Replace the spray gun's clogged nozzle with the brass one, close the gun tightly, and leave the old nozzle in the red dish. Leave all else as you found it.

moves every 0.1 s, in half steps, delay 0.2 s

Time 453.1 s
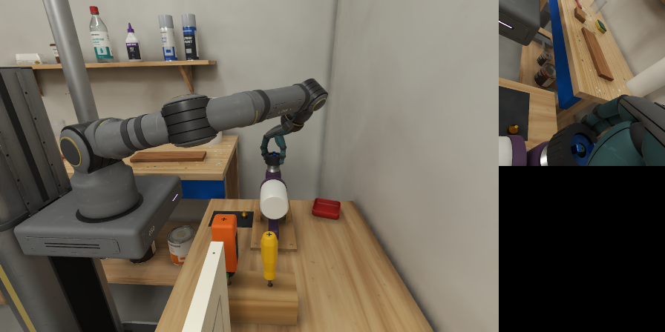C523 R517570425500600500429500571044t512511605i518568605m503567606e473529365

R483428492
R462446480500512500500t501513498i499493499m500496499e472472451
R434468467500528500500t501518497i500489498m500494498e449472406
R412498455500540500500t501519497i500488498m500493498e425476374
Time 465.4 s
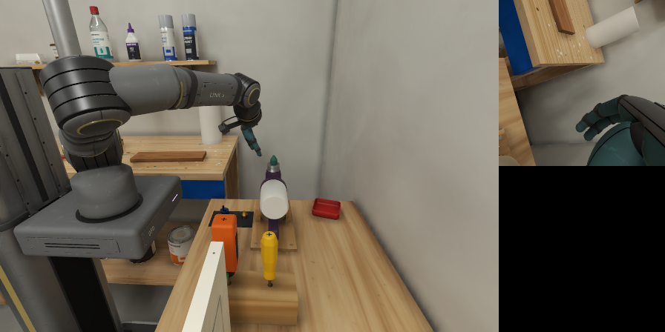C523 R506563426534594507479500598051t512508604i518571605m503571605e447514338

hold
hold
R501500497
hold
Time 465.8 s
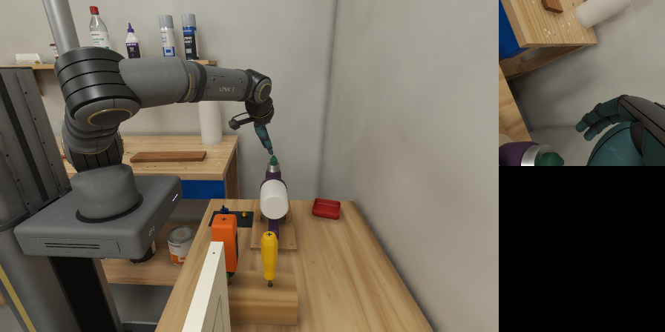C523 R513562425534594503489500599051t512508604i518571605m503571605e449512341

R504510499t500507500i500494500m500495500
R512526499t500512500i500488500m500489500
R517542500t500513500i500488500m500488500
R519546499t500511500i500488500m500489500
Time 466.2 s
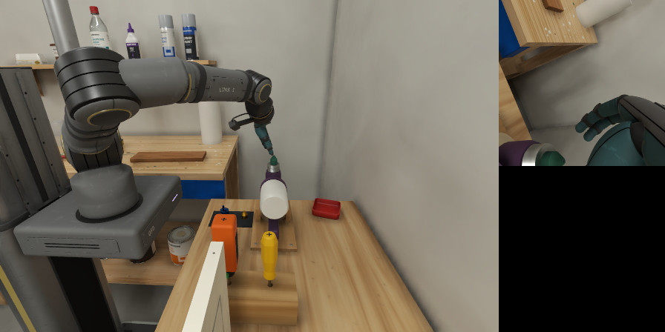C523 R513563425534594503489500599045t512511604i518568605m503568605e449512341

R517540500t500507500m500492500
R512528499t501503499i500498500m500499500
Rt501500500i500499500m500499500
R502506499t500503500i500497500m500497500
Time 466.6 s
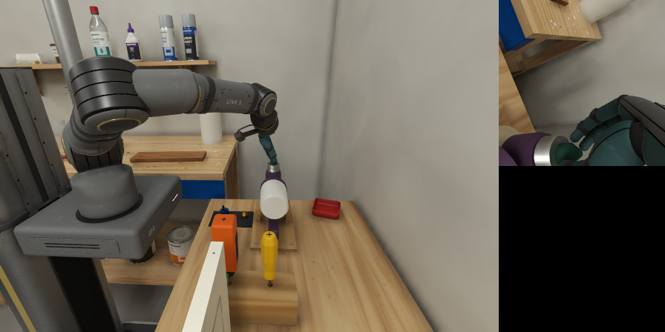C523 R516571425534594503489500599020t512523605i518555605m503555605e452515341

hold
Rt499500500i500499500m500501500
Rt500503499i499497499m500501500
Rt501508497i499495498m500500499
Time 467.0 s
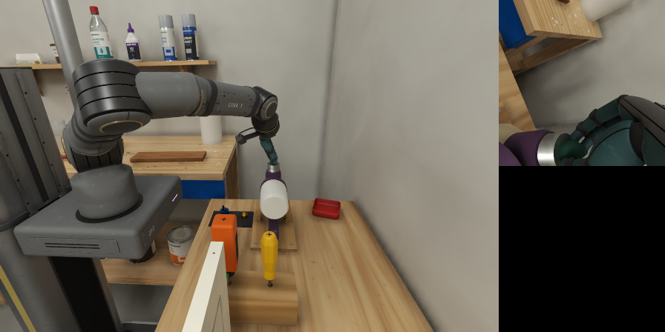C523 R517572425534594504489500599017t513524605i518554606m503553605e453515341

R502500499t501510497i499494498m500498499
R502494499i500494498
R500488500t501505499i500494499m500499500
R500478500t501502500i500496499
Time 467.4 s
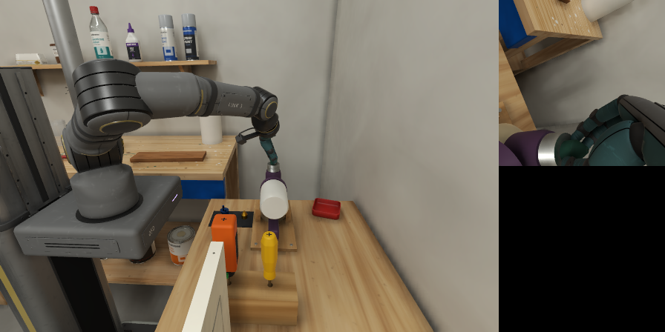C523 R517572425534594503489500599015t513526604i517554605m503554604e453515341

R502468499
R510462501
R519460504501502502500
R534468508503514505500e516496520
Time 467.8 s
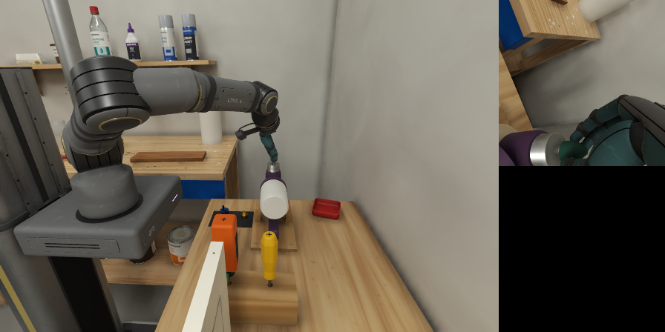C523 R517568425534594503489501599016t513524604i518554605m503553604e453514342

R549476513504528509500e520490530
R561486515505540511500
R566494516503544512500
R571502515504546514500t500505499
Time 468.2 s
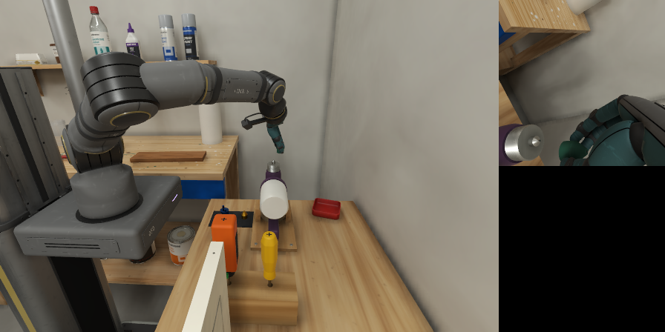C523 R524563427530595501502498600016t513524604i518554605m503553604e456513346

R573510516506546513500t501506498i500496499
R579520517506546513500t501507498i500495499m500499500
R583532519505546511500t501508498i500494499
R588546520503546512500t501508498i500493498m500498500
